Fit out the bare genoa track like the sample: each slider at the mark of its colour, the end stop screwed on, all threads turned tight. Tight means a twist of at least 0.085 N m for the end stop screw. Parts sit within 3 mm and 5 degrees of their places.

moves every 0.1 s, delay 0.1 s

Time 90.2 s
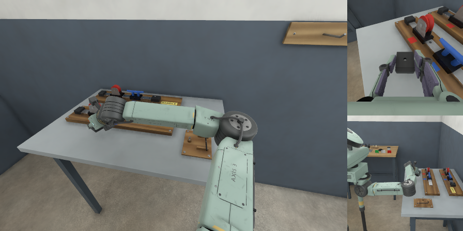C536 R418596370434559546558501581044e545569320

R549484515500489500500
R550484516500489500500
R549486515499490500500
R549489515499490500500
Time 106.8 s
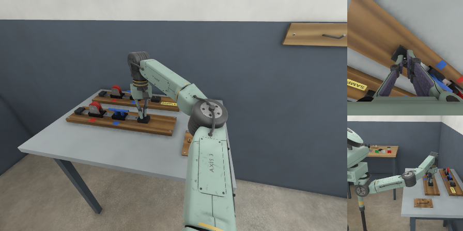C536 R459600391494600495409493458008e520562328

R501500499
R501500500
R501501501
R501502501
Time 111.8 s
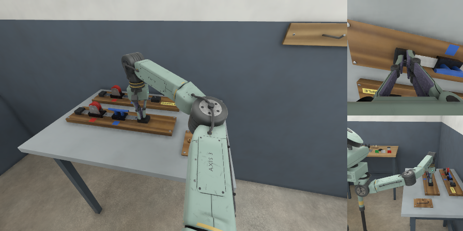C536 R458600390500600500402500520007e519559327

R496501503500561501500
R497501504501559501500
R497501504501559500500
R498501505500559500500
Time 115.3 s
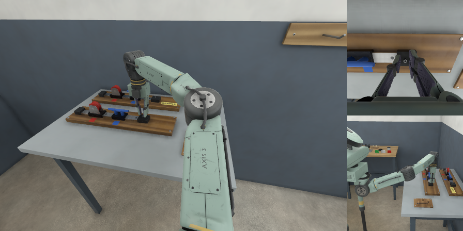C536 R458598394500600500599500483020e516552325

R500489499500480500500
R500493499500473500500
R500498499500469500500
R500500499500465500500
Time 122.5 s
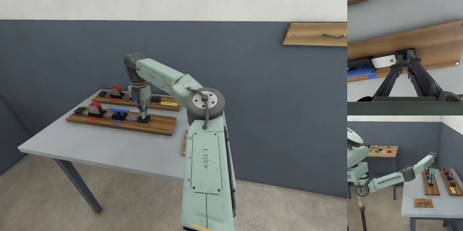C536 R459602393500600500583500444009e518552325

R502500498500558500500
R501500498500558500500
R501500497500558500500
R500500497500558500500
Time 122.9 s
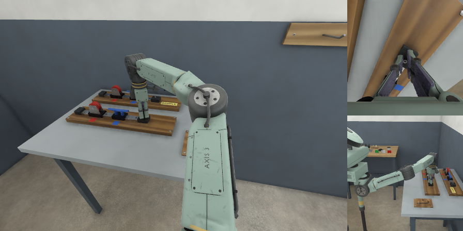C536 R460602392500600500512500401009e519549324

R500500498499550500510
R500500500499510500500
R500499502500467500500
R500499503500444500500
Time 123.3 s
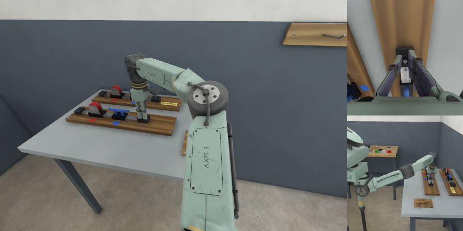C536 R460602392500600500493500400019e519548323

R500500503500439500500
R499501503500438500500
R498500503500439500500
R497500502500438500500
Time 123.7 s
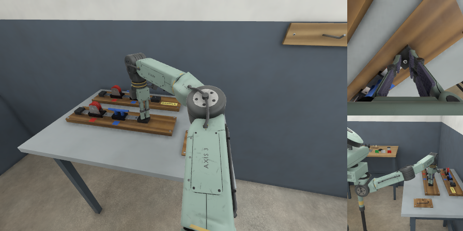C536 R459602393500600499573499432019e517552325

R497500501501439500500
R497500500500439500500
R497500500500439500500
R496500500500440500500
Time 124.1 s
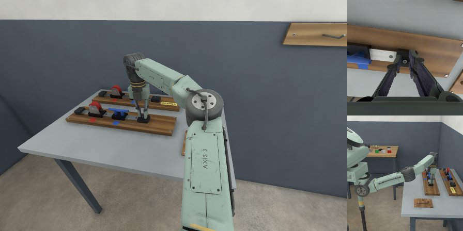C536 R458601393500600499599500515019e516555326

R497500499500440500500
R498500498500440500500
R498500497500438500500
R499500497500439500500
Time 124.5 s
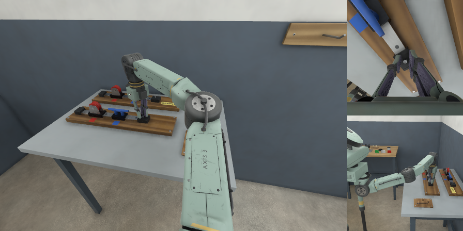C536 R457601392501600500552500586019e516557327

R499500497500439500500
R500501497500439500500
R500500497500439500500
R501500497500440500500
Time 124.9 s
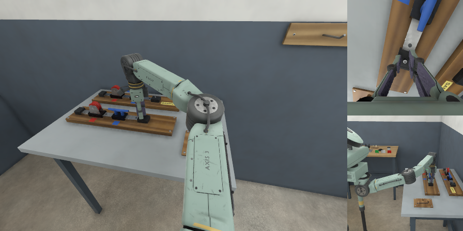C536 R457602391500600500476500597019e518558327

R502500497500440500500
R503500498500439500500
R503500499500439500500
R503500499500440500500
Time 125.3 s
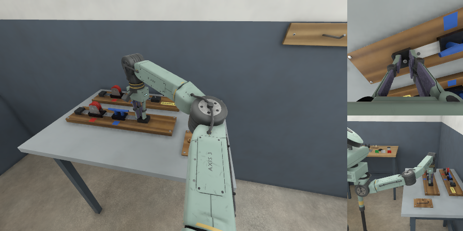C536 R458601390500600501405499533019e520560327

R503500500500439499500
R503500501500440500500
R502500501500443500500
R502502501500464500500
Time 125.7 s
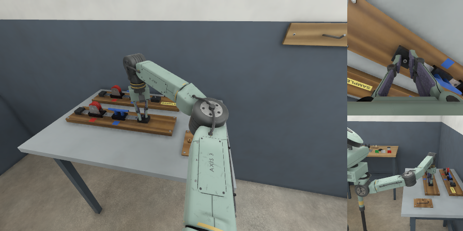C536 R459601390499600500414499449019e521562327

R501503500
hold
hold
R500499500
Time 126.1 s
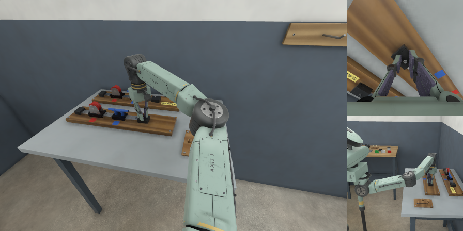C536 R459602390499600500421500439019e521562327

R500497500
hold
R499499500500500500481
hold
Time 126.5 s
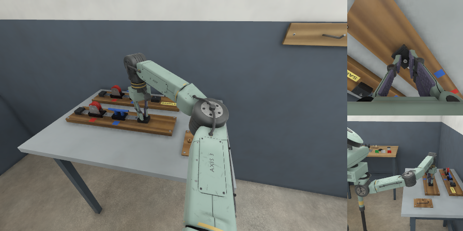C536 R459601390499600500421500439019e521562327

R500501500500504500500
R499501499500523500500
R498500499500543500500
R497500499500554500500
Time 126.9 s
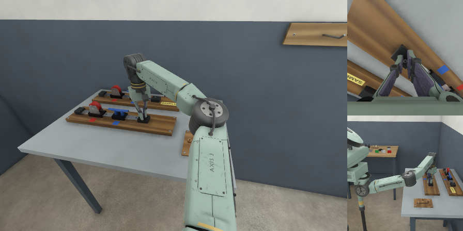C536 R459601390499600500406500467009e521561327

R497500499500557500500
R497500500500556500500
R497500501499557500500
R497500501500557500500
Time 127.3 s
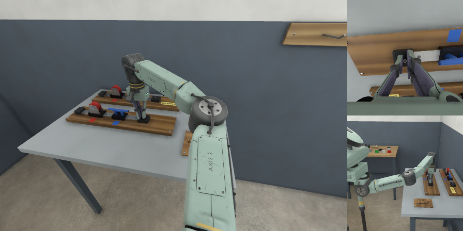C536 R458601390500600500411500546009e519559327

R497500502500557500500
R498500502500557500500
R498500503500556500500e496500500
R499500503500557500500
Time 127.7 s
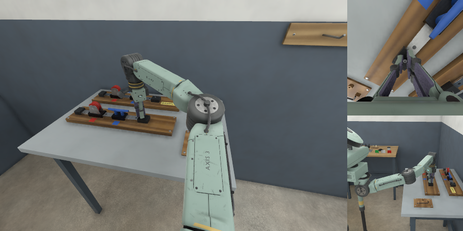C536 R457601391501600500474500597009e517558327

R499500503501557500500
R500500503501556500500
R501500503500556500500
R501500503500557501500
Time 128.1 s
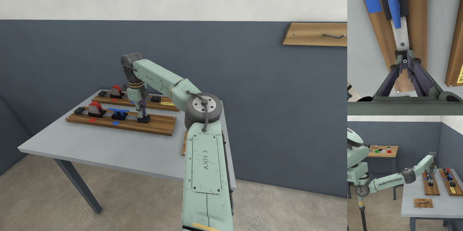C536 R457601392501600499554500584009e516557327

R502500503501557500500
R502500502501556500500
R502500502500556500500
R503501501500556500500
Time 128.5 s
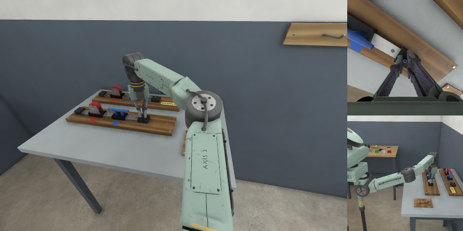C536 R458601393500600499599500516009e516555326

R503501501500556500500
R503500500500557500500
R502500499500556500500
R502500499500557499500
